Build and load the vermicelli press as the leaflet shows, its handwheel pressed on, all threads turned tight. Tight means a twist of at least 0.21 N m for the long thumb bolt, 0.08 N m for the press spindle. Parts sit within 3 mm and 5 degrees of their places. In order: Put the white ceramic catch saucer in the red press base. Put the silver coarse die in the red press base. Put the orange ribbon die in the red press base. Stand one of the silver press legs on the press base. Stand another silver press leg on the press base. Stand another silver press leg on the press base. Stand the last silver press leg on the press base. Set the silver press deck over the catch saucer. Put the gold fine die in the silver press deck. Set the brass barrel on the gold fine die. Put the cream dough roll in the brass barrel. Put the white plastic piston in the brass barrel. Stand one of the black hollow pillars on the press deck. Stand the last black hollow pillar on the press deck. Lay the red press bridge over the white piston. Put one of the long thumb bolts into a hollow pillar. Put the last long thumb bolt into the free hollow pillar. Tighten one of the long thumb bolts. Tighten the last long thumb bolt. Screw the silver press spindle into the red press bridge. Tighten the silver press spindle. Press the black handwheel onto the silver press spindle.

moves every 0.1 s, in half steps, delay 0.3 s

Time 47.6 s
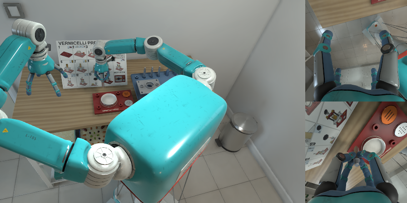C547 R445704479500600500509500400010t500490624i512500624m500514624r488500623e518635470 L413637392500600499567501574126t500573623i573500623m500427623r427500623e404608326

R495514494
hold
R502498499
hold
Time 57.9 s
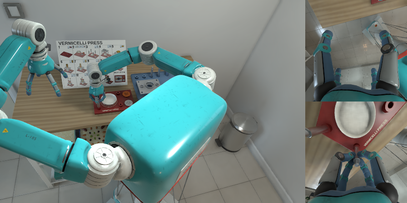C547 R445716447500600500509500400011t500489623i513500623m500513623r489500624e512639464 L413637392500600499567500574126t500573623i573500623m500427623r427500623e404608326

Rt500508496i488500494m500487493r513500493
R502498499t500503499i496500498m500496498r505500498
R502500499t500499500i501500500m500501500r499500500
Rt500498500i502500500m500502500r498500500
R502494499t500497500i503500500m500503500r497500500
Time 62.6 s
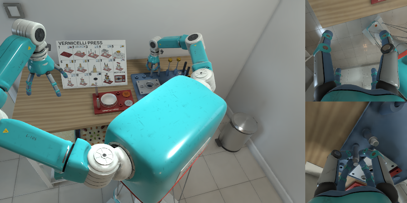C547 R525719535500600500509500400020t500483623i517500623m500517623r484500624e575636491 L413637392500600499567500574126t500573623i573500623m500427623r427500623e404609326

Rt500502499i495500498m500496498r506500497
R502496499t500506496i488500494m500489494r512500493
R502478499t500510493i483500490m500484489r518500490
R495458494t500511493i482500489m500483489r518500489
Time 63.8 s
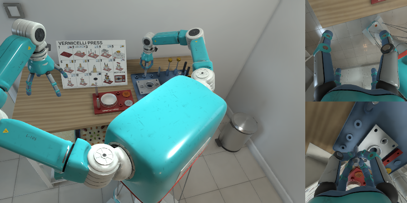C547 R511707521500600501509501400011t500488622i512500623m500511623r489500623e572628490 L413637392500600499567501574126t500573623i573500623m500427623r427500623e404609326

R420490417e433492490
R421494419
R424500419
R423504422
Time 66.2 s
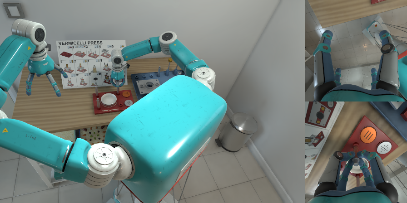C547 R470714481500600500509500400011t500488622i512500623m500511623r489500623e538634483 L413637392500600499567500574126t500573623i573500623m500427623r427500623e404608326

hold
Rt500508496i487499493m500488493r513499493
R502498499t500503499i496500498m500496498r505500498
Rt500499500i501500500m500501500r499500500
R502500499t500498500i502500500m500502500r498500500
R502496499t500497500i503500500m500503500r497500500
R502476499t500496500i504500500m500504500r496500500
R503450500t500493500i507500500m500507500r492500500
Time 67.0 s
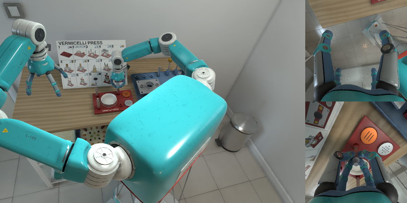C547 R470716481500600500509500400014t500486623i514500623m500513623r487500624e537635483 L413637392500600499567500574126t500573623i573500623m500427623r427500623e404608326

R518432514t500495500i505500500
R538428532r496500500
R561444550t500499500i502500500m500503500r498500500
R575464562
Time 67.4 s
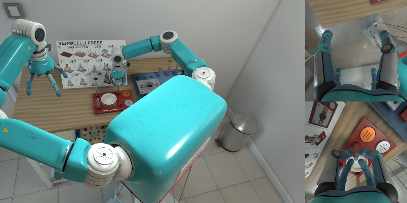C547 R471710481500600500509500400024t500481623i519500623m500518623r482500624e538633484 L413637392500600499567500574126t500573623i573500623m500427623r427500623e404608326

R584478567
R585482569
R585486569e573486509
R584488570e565486504
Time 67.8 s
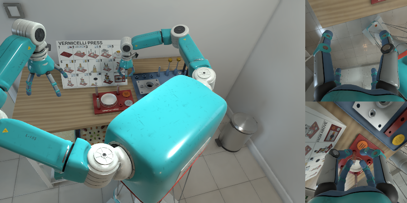C547 R484699492500600501509501400029t500479623i521500623m500521623r479500624e551625488 L413637392500600499567500574126t500573623i573500623m500427623r427500623e404608326

R582492569
R585494569
R585498569
R584500570
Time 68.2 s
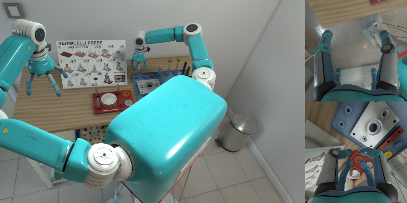C547 R500697506500600500509500400030t500479623i521500623m500522623r479500624e567623490 L413637392500600499567500574126t500573623i573500623m500427623r427500623e404608326

R584502570
R582506569
R582514569
R576520563
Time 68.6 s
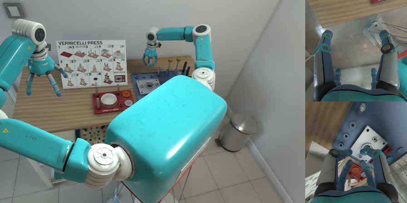C547 R520697523500600500509500400030t500479623i521500623m500522623r479500624e580623489 L413637392500600499567500574126t500573623i573500623m500427623r427500623e404608326

R553532543
R528540522
R511534509
R504518502
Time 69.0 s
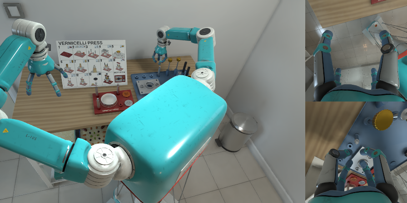C547 R536701537500600500509500400030t500479623i522500623m500522623r479500624e586625489 L414637392500600499567500574126t500573623i573500623m500427623r427500623e404608326

R500506497
hold
hold
hold
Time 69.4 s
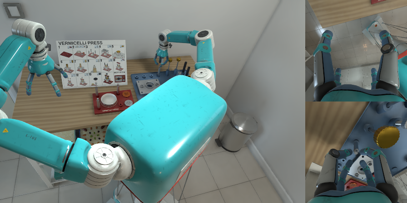C547 R539708539500600500509500400030t500479623i522500623m500522623r479500624e586629489 L413637392500600499567500574126t500573623i573500623m500427623r427500623e404608326

hold
R502512499
R502530499
R502540499
R500538500501500502500t500504500i496500500m500496500r505500499
R500530500i495500500m500495500r506500499
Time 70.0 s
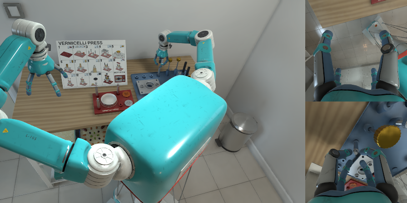C547 R539709539500600500509500400030t500479623i522500623m500522623r479500624e586630489 L413637392500600499567500574126t500573623i573500623m500427623r427500623e404608326

R502520499t500504500i495500500m500495500r506500500e490506503
R500512497t500504500i494500500m500495500r505500500
Rt500504500i494500500m500495500r505500500
Rt500504500i494500500m500495500r505500500
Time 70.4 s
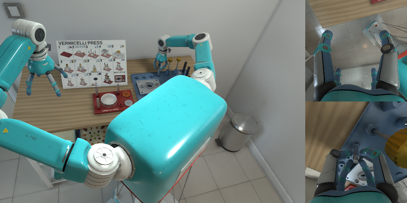C547 R538718539500600501509501400025t500481623i519500623m500519623r482500623e584634490 L413637392500600499567500574126t500573623i573500623m500427623r427500623e404608326

Rt500504500i494500500m500494500r505500500
Rt500499500i499500499m500494500r500500499
Rt500502499i495500497m500497498r505500498
R502494499t500507497i489500494m500491495r511500495
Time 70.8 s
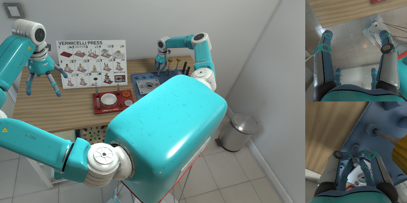C547 R538720539500600501509501400015t500486623i514500624m500514623r487500624e583634490 L413637392500600499567501574126t500573623i573500623m500427623r427500623e404608326

R502478499t500512494i483500491m500486491r517500491
R498460497t500512493i481500489m500484490r518500489
R481450474t500511494i482500490
R464446447m500485491r517500490
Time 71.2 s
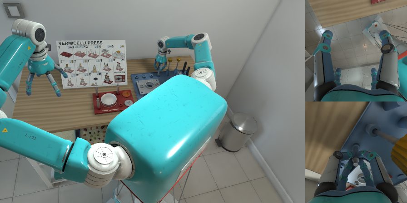C547 R538719538500600501509501400012t500486623i513500624m500512623r488500624e583634490 L413637392500600499567501574126t500573623i573500623m500427623r427500623e404608326

R450454428
R443464418
R440474415
R437478414
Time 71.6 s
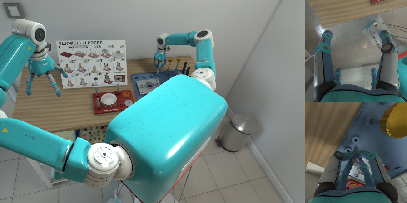C547 R534710533500600501509501400011t500487623i512500623m500511623r488500623e585628489 L413637392500600499567501574126t500573623i573500623m500427623r427500623e404608326

R436480413498500501500
R438484412
R439486413e460488502
R437488414
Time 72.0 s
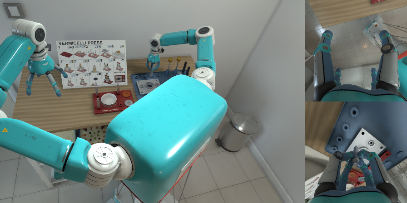C547 R522705516500600501509501400011t500487623i512500623m500511623r488500623e584624489 L413637392500600499567501574126t500573623i573500623m500427623r427500623e404608326

R436490413
R439492413
R439494413
R439496413
